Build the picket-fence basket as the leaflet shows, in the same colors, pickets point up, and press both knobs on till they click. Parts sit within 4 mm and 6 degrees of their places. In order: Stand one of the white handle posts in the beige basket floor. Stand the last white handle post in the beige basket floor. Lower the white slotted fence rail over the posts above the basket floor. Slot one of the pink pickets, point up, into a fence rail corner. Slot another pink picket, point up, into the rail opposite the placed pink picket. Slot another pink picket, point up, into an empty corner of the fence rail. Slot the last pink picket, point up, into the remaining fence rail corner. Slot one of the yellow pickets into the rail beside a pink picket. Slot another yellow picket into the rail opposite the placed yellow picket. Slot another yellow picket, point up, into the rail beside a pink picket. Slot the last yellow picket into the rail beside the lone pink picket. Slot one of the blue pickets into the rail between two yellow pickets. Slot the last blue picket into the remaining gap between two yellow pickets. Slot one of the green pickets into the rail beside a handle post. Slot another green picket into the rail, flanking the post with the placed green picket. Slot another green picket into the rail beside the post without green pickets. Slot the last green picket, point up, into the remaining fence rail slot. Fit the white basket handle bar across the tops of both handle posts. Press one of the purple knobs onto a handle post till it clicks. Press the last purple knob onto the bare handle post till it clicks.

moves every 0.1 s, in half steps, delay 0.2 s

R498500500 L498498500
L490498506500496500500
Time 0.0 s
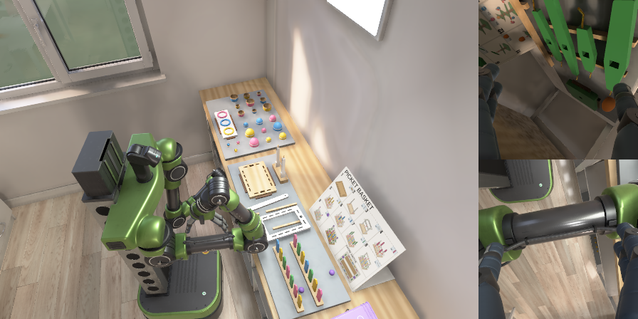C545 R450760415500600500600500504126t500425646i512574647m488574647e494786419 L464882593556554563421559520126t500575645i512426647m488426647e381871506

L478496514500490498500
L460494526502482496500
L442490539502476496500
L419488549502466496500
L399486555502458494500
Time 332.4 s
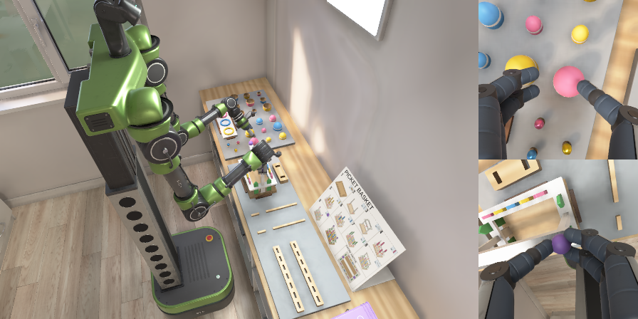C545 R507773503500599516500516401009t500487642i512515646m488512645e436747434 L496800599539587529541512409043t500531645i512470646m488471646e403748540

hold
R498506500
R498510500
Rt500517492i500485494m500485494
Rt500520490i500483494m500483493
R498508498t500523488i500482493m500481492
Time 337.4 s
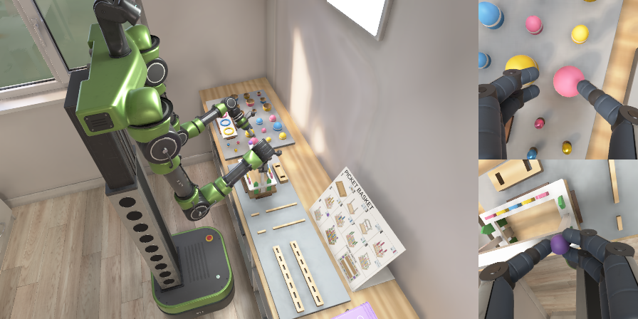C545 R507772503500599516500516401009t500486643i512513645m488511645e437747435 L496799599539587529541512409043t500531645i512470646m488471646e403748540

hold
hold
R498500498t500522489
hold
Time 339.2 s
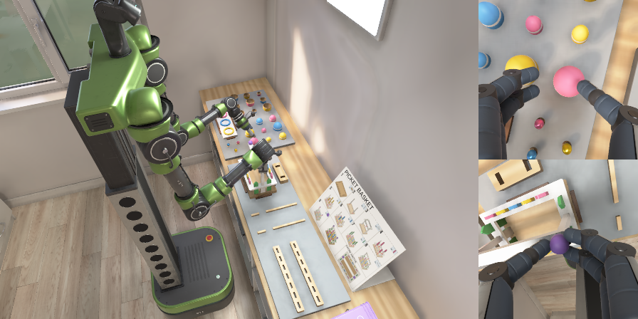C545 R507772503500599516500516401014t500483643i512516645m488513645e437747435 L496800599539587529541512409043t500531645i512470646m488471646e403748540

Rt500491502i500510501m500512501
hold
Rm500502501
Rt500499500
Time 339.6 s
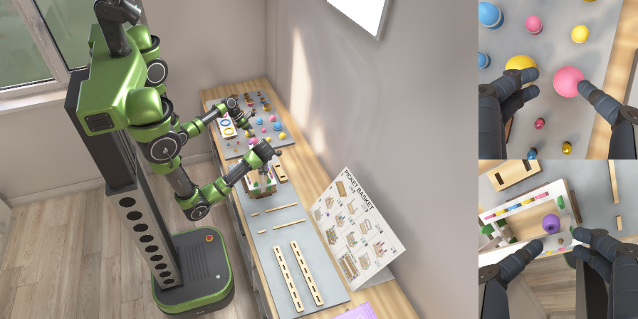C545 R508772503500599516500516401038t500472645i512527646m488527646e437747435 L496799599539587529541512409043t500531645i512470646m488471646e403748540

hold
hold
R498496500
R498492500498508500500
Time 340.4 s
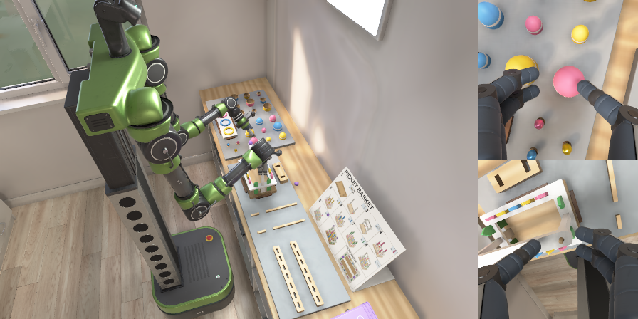C545 R507771503501599514493514401040t500471645i512528646m488528647e437747435 L496800599539587529541512409043t500531645i512470646m488471646e403748540

R498482500489548502500
R498482498489548504500
R498482500491548504500
R498484500491540502500
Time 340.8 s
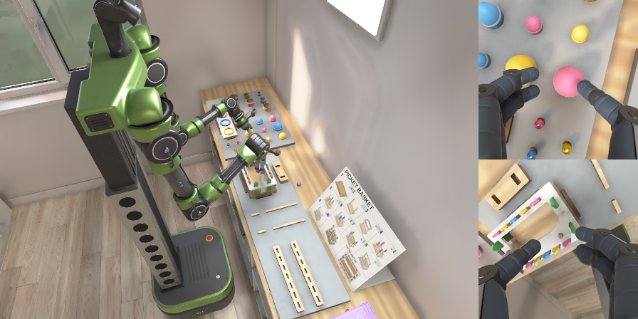C545 R507768503502600508466508406040t500471645i512528646m488528647e436747436 L496799599539587529541512409043t500531645i512470646m488471646e403748540

hold
hold
hold
hold
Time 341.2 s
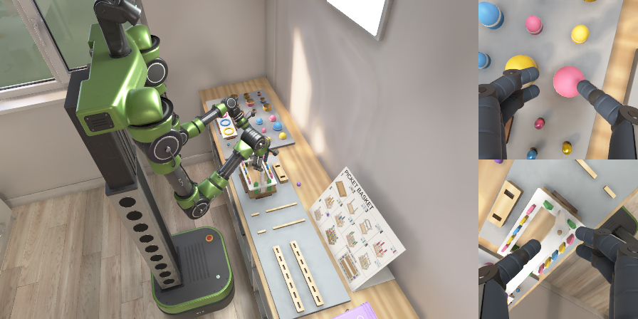C545 R507766503502600503448504415040t500471645i512528646m488528647e436747437 L496800599539587529541512409043t500531645i512470646m488471646e403748540

R520494504
R545486511
R575476522500498500500
R598470529500496502500
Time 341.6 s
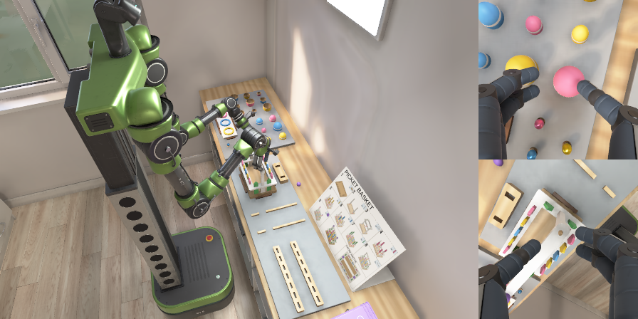C545 R510765504502600503447503415040t500471645i512528646m488528647e439747439 L496799599539587529541512409043t500531645i512470646m488471646e403748540

R619466535498494502500
R635464540498494500500
R644472544498494500500
R644488544498494500500
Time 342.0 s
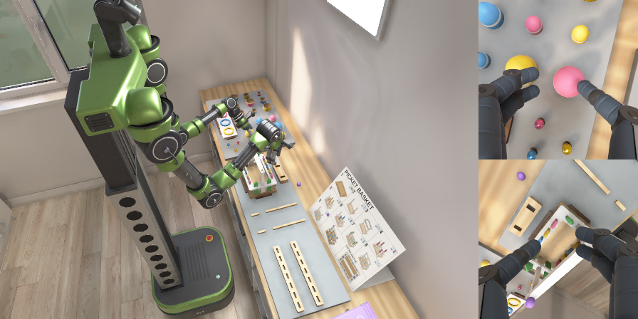C545 R529760510501600502450502414040t500471645i512528646m488528647e455741449 L496800599539587529541512409043t500531645i512470646m488471646e403748540

R627530539498494500500
R602576530498492500500
R566620518498492500500
R537644508500494500500
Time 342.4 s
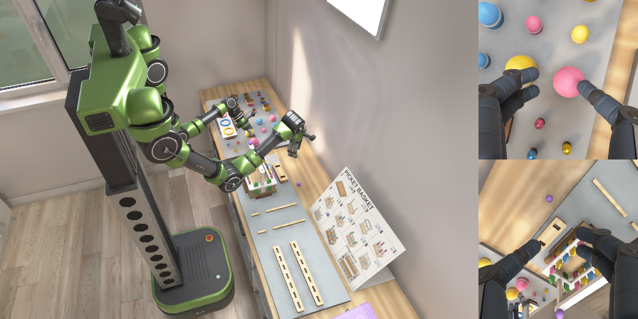C545 R551763517500600500453500412040t500471645i512528646m488528647e472730457 L496800599539587529541512409043t500531645i512470646m488471646e403748540

R514656503500494500500
R502654500500494500500
R496640499
R495620497498496498500
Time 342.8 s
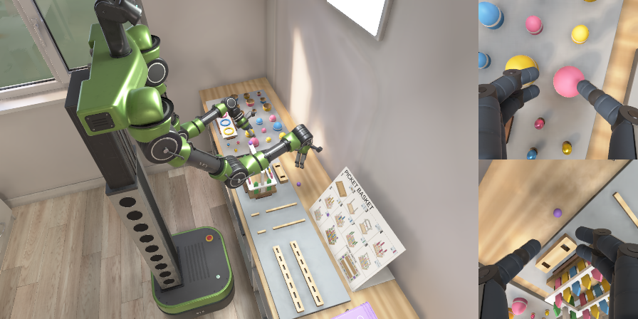C545 R556787518498600499456498410040t500471645i512528646m488528647e475728458 L496799599539587529541512409043t500531645i512470646m488471646e403748540

R496590497
R496564497
R496538497
hold
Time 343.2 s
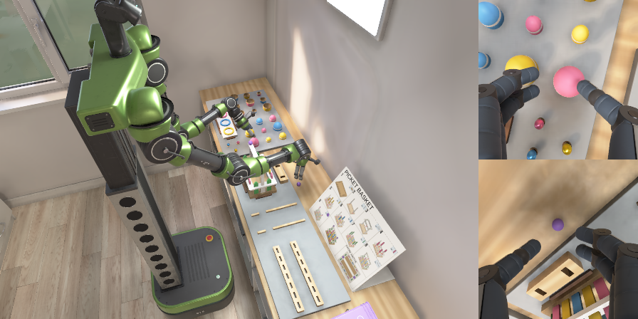C545 R556804518499600498458498409040t500471645i512528646m488528647e477726459 L496800599539587529541512409043t500531645i512470646m488471646e403748540

hold
hold
hold
R498504498e504504501 L498496498
R498512498e504512501 Le502516502
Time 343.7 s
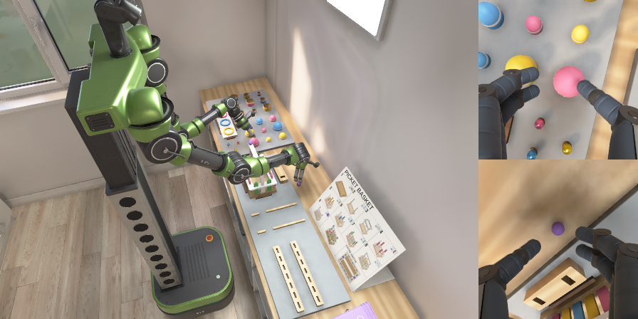C545 R556807518499600498458498409040t500471645i512528646m488528647e478725460 L496800599539587529541512409043t500531645i512470646m488471646e403748540

R498524498e504524501 Le504526503
R498532498e504532501 Le504536503
R498536498e502538500 Le504540503
R498536500e502536500 L500498500e505538505
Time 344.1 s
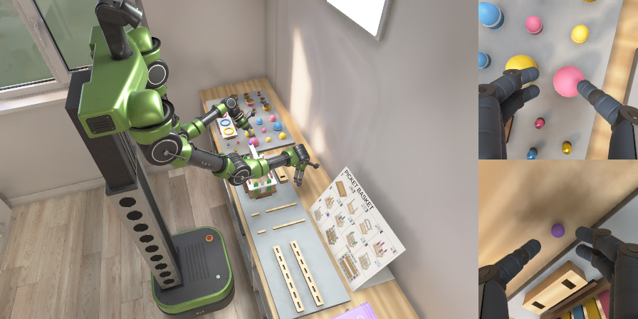C545 R556811518499600498458498409040t500471645i512528646m488528647e478728460 L496799599539588529541512409043t500531645i512470646m488471646e403751540

R498528500e502528500 Le505530505
R498518500e504516501
hold
L496500497
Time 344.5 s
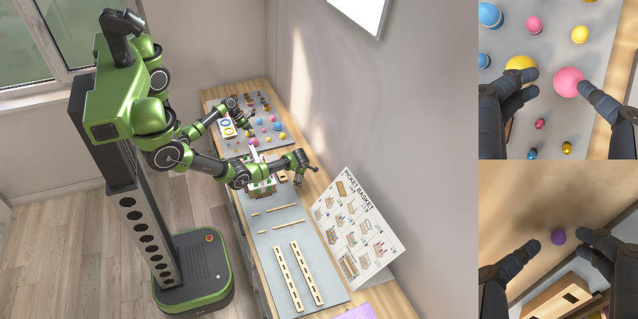C545 R556816518499600498458498409040t500471645i512528646m488528647e478734460 L496799599539587529541512409043t500531645i512470646m488471646e403757541

hold
hold
hold
R496500497i500499500m500499500
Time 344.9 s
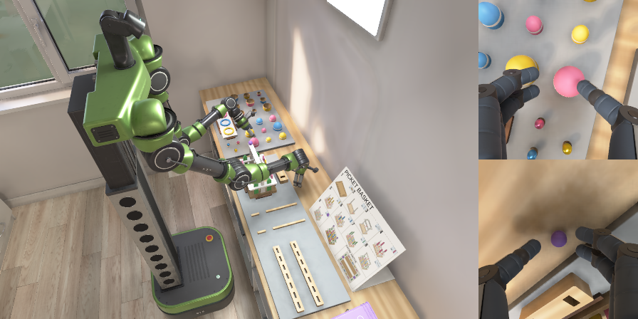C545 R556817518499600498458498409040t500471645i512528646m488528647e478734460 L496799599539587529541512409043t500531645i512470646m488471646e403757541

R496508499t500504500i500495500m500495500
R494520501502502500500
R494526501t500504500i500495500m500495500
R494526501t500504500i500495500m500495500
R496516499t500504500i500495500m500495500
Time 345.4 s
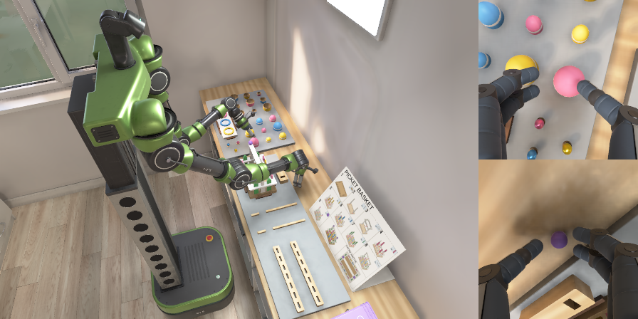C545 R556819519499600499457498410032t500474645i512523646m488524647e479734461 L496800599539587529541512409043t500531645i512470646m488471646e403757541

Rt500504500i500495500m500495500
R498500498t500504500i500495500m500495500
Rt500504500i500495500m500495500
Rt500504500i500495500m500495500
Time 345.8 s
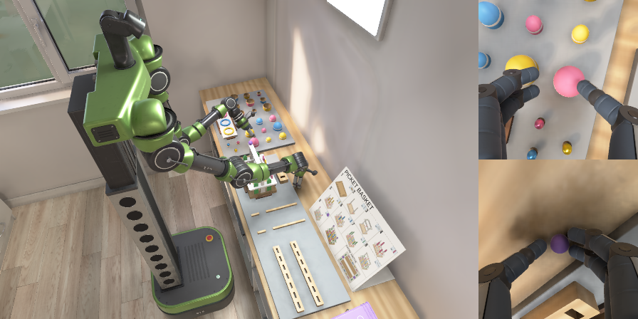C545 R555822519499600499457498410022t500479645i512518646m488518647e480733461 L496800599539587529541512409043t500531645i512470646m488471646e403757541

Rt500504500i500495500m500495500
Rt500504500i500495500m500495500
Rt500500501i500499500m500499500
Rt500505498i500496498m500495498
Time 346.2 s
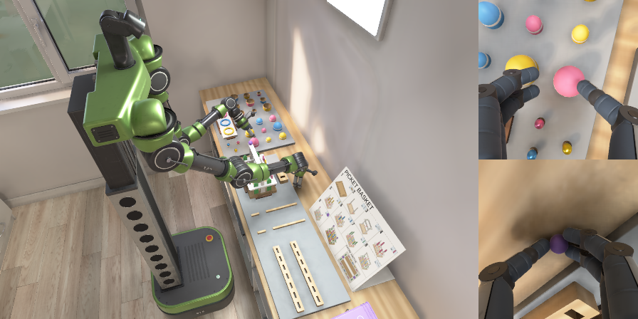C545 R555822519499600499457499410015t500482645i512514647m488514647e480733461 L496800599539587529541512409043t500531645i512470646m488471646e403757541

Rt500511495i500493496m500491496
Rt500515493i500490496m500488495
hold
Ri500491497m500487495
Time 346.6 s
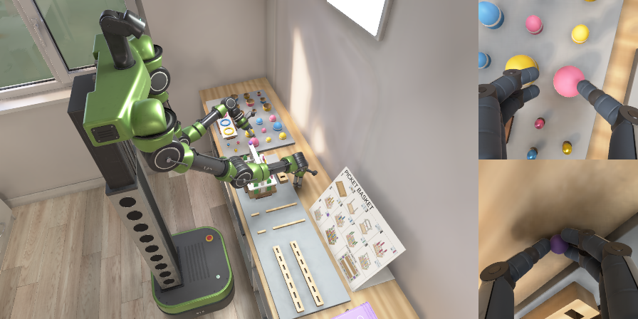C545 R555822519499600499457499410011t500484645i512511646m488513647e480733461 L496800599539587529541512409043t500531645i512470646m488471646e403757541

hold
R498484498
R498460498t500512496
R498428498
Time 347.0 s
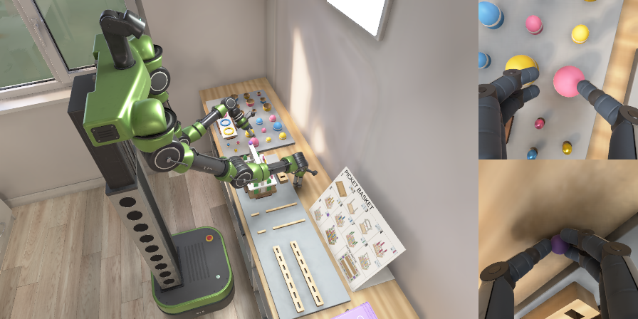C545 R555822519499600499457499410010t500485644i512511646m488513647e480733461 L496800599539587529541512409043t500531645i512470646m488471646e403757541

R498400498
R496378497
R496366497498498500500
R498360498
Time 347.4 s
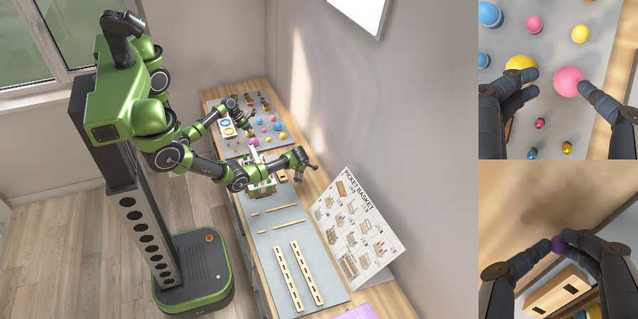C545 R556807519499600499457499410010t500485644i512511646m488513647e475737458 L496800599539587529541512409043t500531645i512470646m488471646e403757541

R498360498498498502500
R496358497
R493358494
R480362490498498502500
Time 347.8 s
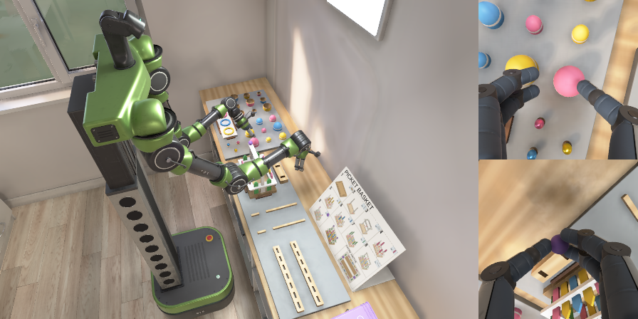C545 R555787519500600498458498409010t500485644i512511646m488513647e474738458 L496800599539587529541512409043t500531645i512470646m488471646e403757541

R462368486
R435390478498498502500
R407424468
R381460461498498502500
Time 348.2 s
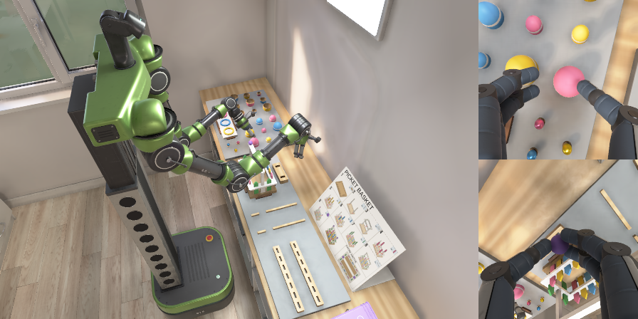C545 R552764517499600498459497409010t500485644i512511646m488513647e476737459 L496800599539587529541512409043t500531645i512470646m488471646e403757541

R368484456
R362496457497498504500
R362502455
R370508458 L500498498
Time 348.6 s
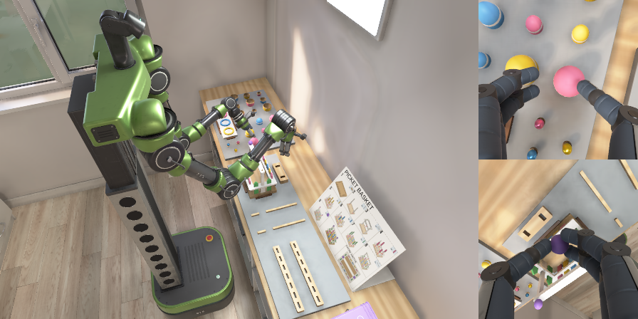C545 R533756511500600497460497409010t500485644i512511646m488513647e467743456 L496800599539587529541512409043t500531645i512470646m488471646e403757541

R383520463
R410532473500498502500
R446544483
R475540491
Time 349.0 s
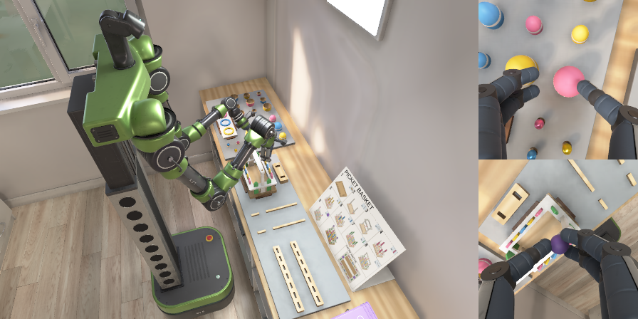C545 R512758505499600496460496408010t500485644i512511646m488513647e452751449 L496799599539587529541512409043t500531645i512470646m488471646e403757541

Ri500492497m500486494
R498512498
hold
hold
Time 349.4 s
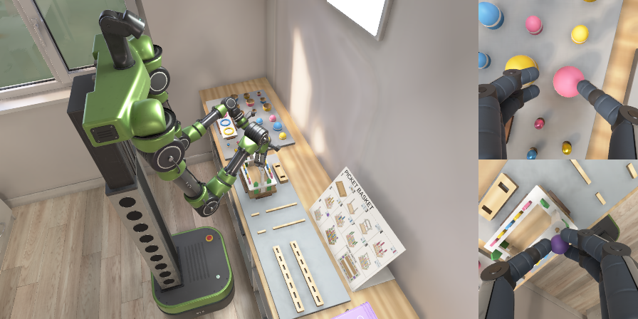C545 R507764503498600496461495408010t500485644i512511646m488513647e445754444 L496800599539587529541512409043t500531645i512470646m488471646e404757541

hold
R498512498
R498524498
R498532498
R498528498
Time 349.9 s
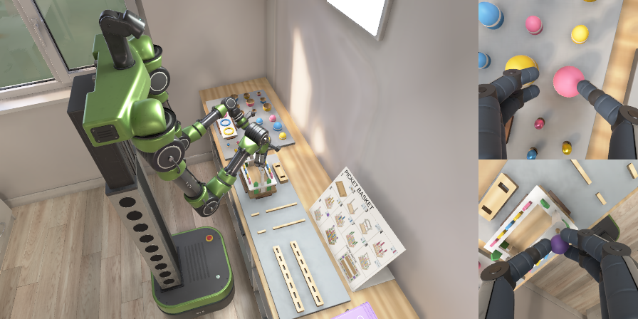C545 R507765503498600496461495408010t500485644i512511646m488513647e444755443 L496800599539587529541512409043t500531645i512470646m488471646e404757541

hold
hold
hold
hold
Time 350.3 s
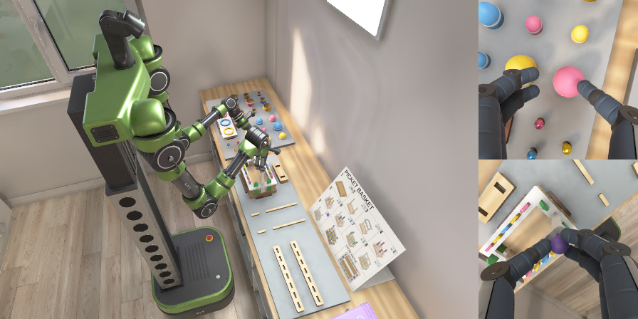C545 R507769503498600496461495408010t500485644i512511646m488513647e443755442 L496800599539587529541512409043t500531645i512470646m488471646e404757541

R500502500
R500506500
R500508500
R498510500
R498508498
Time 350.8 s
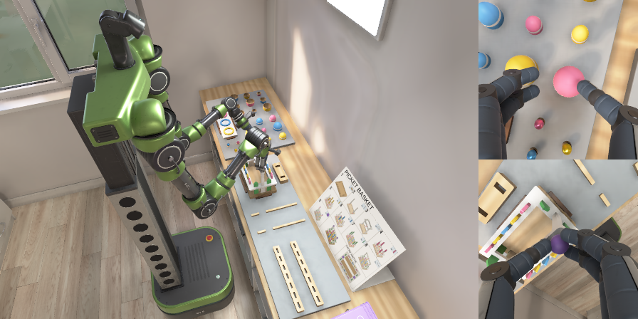C545 R508770504498600496461495408010t500485644i512511646m488513647e443755442 L496800599539587529541512409043t500531645i512470646m488471646e404757541

R496508497
R498506498
hold
hold
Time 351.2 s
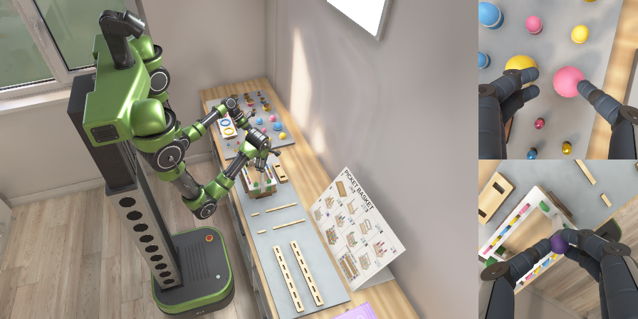C545 R507772503498600496461495408010t500485644i512511646m488513647e442755442 L496800599539587529541512409043t500531645i512470646m488471646e404757541

hold
hold
Rt500519491i500486494m500480490
R498500498t500526486i500481491m500475487
R498504498t500527485i500480490m500474486
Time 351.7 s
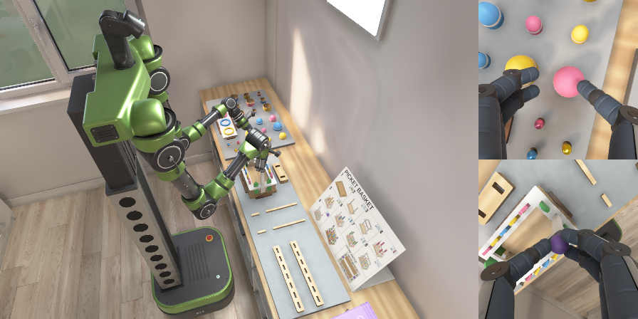C545 R508772504498600496461495408010t500485644i512511646m488513646e442755441 L496800599539587529541512409043t500531645i512470646m488471646e404757541

R498508498t500526486i500481491
R498512498
R498514500
R496516497
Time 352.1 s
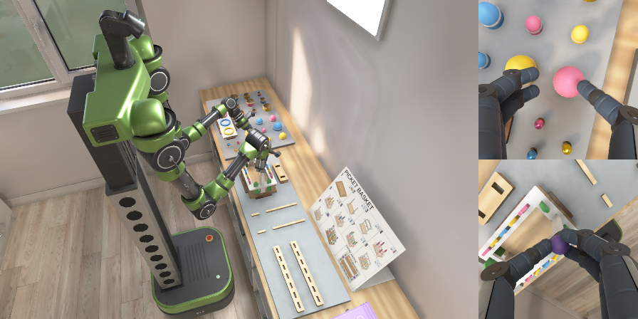C545 R508773504498600496461496408008t500486644i512510646m488512646e442755441 L496799599539587529541512409043t500531645i512470646m488471646e404757541

R496516497
hold
hold
R498518498
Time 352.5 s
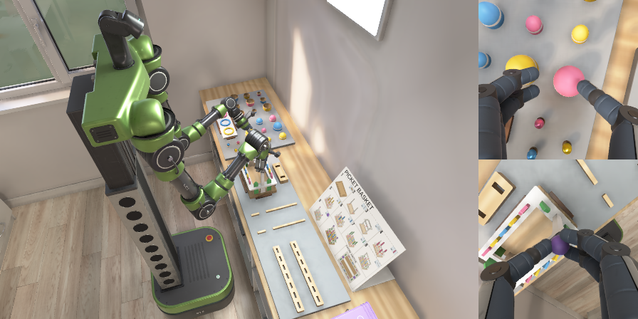C545 R507773504498600496461496408008t500486643i512510645m488512646e442755441 L496799599539587529541512409043t500531645i512470646m488471646e404757541

R498520498
R498522498
R497524495t500526486i500479490m500477489
R497526495
hold
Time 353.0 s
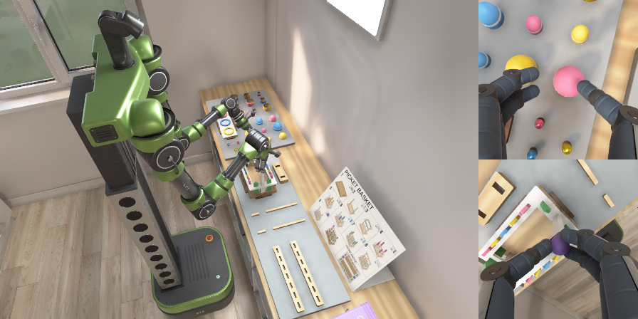C545 R508774504498600496461496408008t500486643i512510645m488513646e442755441 L496799599539587529541512409043t500531645i512470646m488471646e404757541

R499524496498500502500
hold
hold
hold
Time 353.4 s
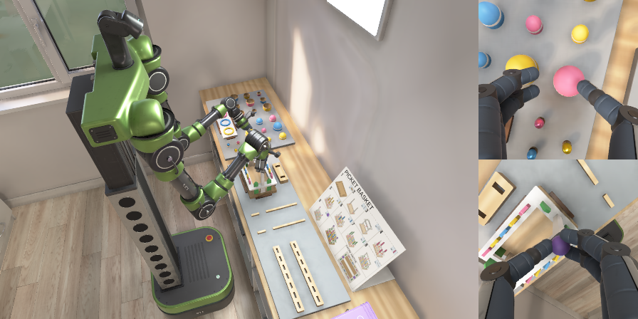C545 R508774504498600496461496408008t500487643i512511645m488513645e442755441 L496799599539587529541512409043t500531645i512470646m488471646e404757541

R497514495
R497502495
R497496495
R498492498
R496492497
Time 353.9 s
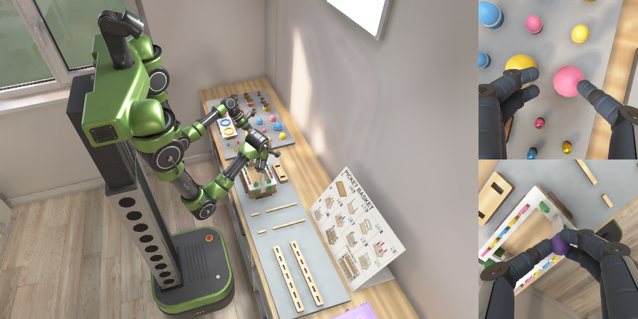C545 R508773504498600495461495408008t500487643i512511646m488513646e442755441 L496800599539587529541512409043t500531645i512470646m488471646e404757541

R496492497
hold
hold
hold
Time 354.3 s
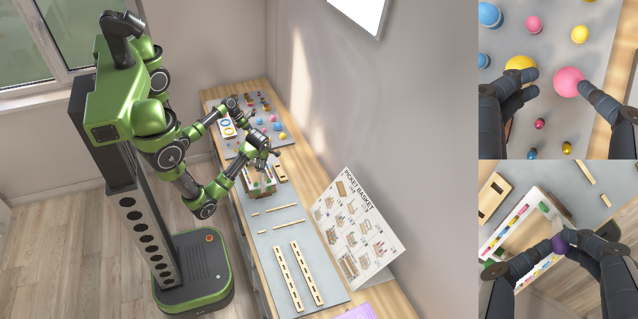C545 R507773503498600495461495408008t500486643i512511646m488513646e442755441 L496799599539587529541512409043t500531645i512470646m488471646e404757541

hold
R500502500t500513494i500489495m500487495
R498506500t500501500i500499500m500499500
Rt500499500i500501500m500501500
Rt500498500i500503500m500503500
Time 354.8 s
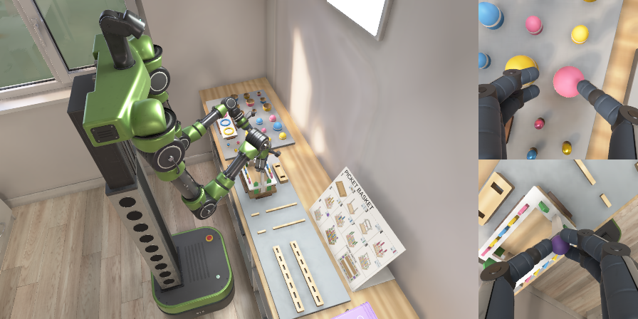C545 R508773504498600495461495408009t500486643i512511646m488513646e442755441 L496799599539587529541512409043t500531645i512470646m488471646e404757541

Rt500497500i500504500m500503500
R498494498t500491500i500512500m500509500
R498470498500504500500t500479501i500523500m500519500
R501440494500508500500t500474501i500523500m500520500
